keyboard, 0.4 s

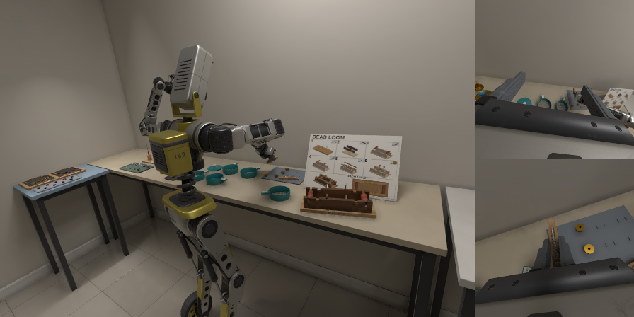R 166 494 1472, 46 71 54, 75 0 -66, 17. L -286 67 1535, 72 43 55, 66 -18 -73, 110. Base. Camera 592, -3 31 95, 99 11 0

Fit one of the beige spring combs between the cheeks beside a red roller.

R> r12 x17
